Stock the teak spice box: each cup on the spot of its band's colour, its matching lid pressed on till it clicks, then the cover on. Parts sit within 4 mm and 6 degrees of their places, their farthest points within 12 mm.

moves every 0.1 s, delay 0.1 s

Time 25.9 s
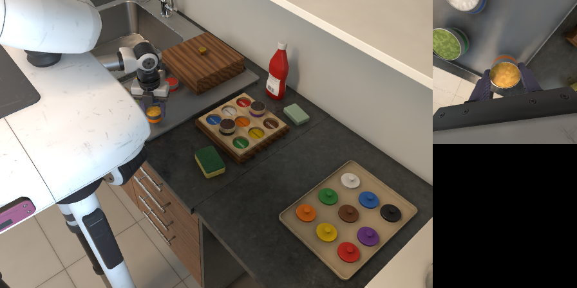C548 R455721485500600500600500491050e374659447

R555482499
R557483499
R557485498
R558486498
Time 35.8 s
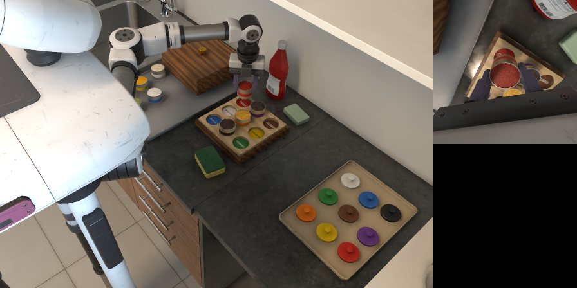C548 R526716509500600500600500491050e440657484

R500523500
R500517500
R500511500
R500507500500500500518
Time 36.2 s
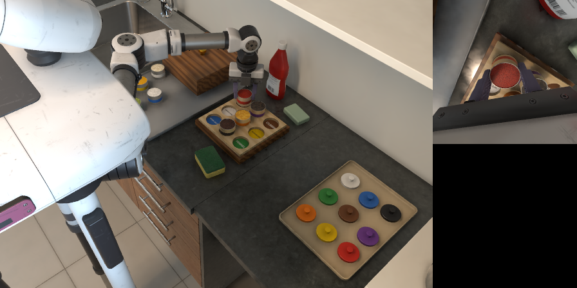C548 R526724509500600500600500491050e440661484

R500503500
hold
R500501500
R500501500
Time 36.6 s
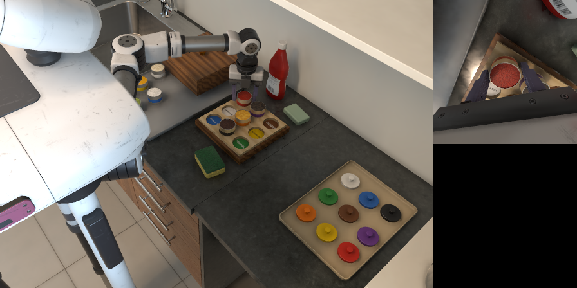C548 R526725509500600500600500491068e440661484

hold
hold
hold
R500494500
R500486500
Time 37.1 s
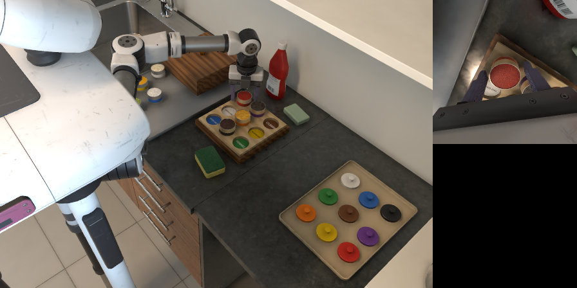C548 R526725509500600500600500491068e440661484

R498474500
R495467500
R485468502
R473475504
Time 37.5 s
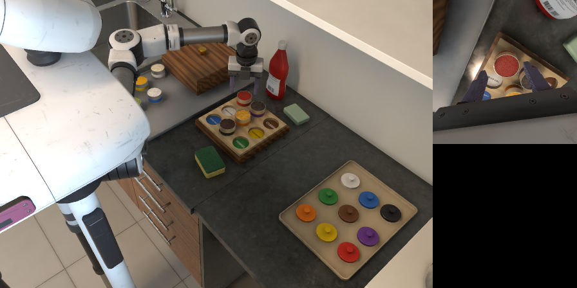C548 R524713509500600500600500491068e437655483

R458486506
R448496507
R443503507
R442505507
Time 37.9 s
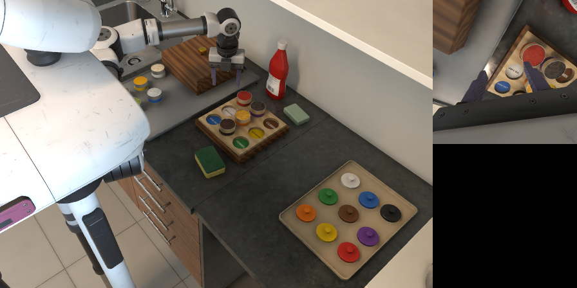C548 R504710511500600500600500491068e420653479

R442506508
R442508508
R442510507
R442511507
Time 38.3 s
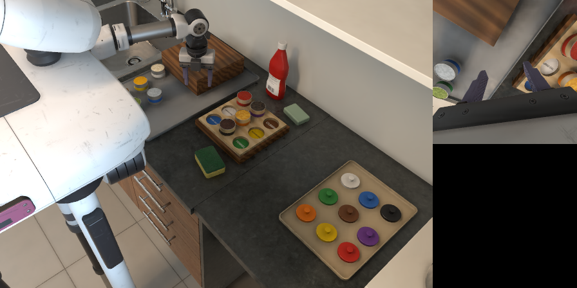C548 R480713514500600500600500491068e401655471

R442512507
R443513507
R447514507
R452514507
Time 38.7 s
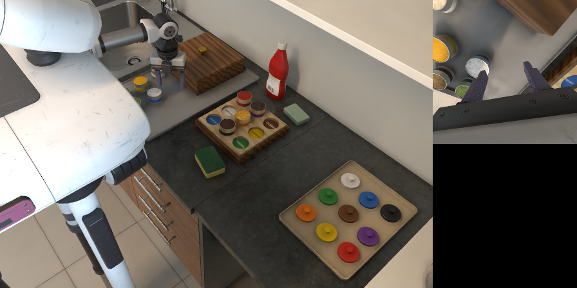C548 R457719516500600500600500491068e386658461

R464512505
R477508503
R489504501
hold
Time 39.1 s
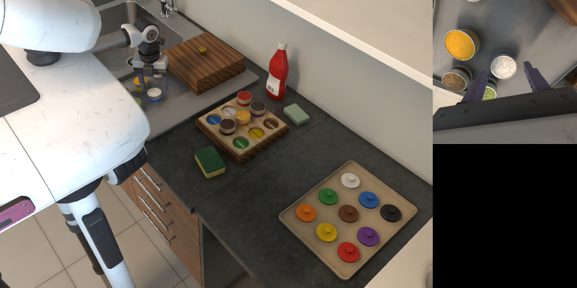C548 R446722517500600500600500491068e381660456

hold
hold
R501504500
R501509499
R500515499
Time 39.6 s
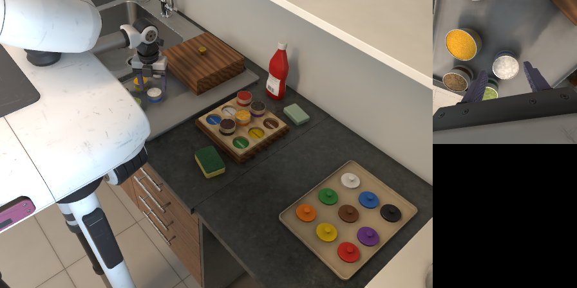C548 R446724517500600500600500491068e381661456

R500518499
R500515500
R500509500500500500460
R500504500500500500460
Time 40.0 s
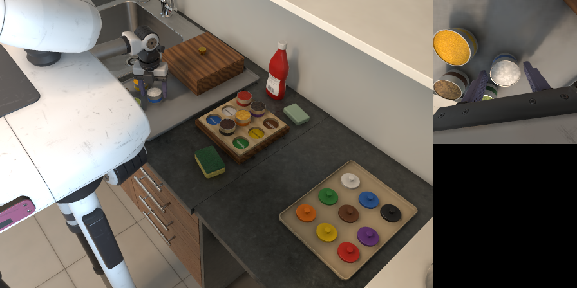C548 R446730517500600500600500491068e381664456

R500503500500500500460
hold
R500500500500500500460
R500500500500500500460
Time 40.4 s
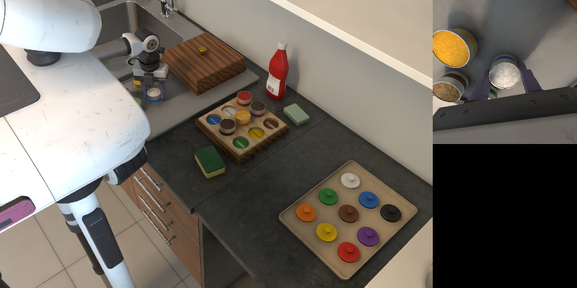C548 R446730517500600500600500491050e381664456

R500500500500500500490
R500500500500500500490
R500500500500500500490
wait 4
R501495499e500501500
R503489498
R510482494
R519477489
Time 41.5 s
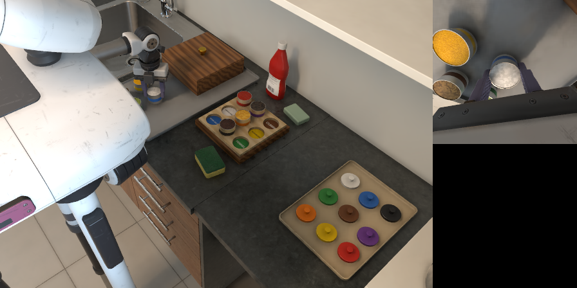C548 R447728516500600500600500491050e381663456

R530477483
R538479478
R544483474
R546485473
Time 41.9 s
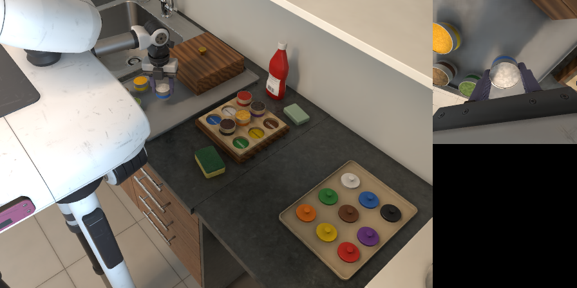C548 R460719509500600500600500491050e386658460

R546488473
R546490473
R547492473
R547494472
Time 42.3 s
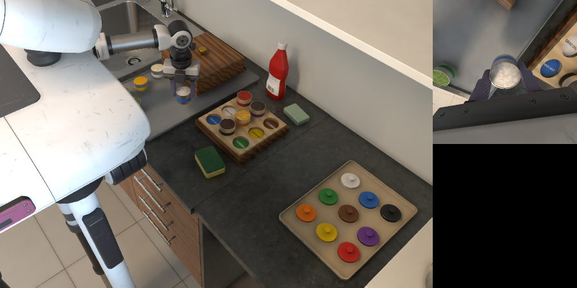C548 R479714498500600500600500491050e397654468

R544496474
R539498477
R530500483
R519501489
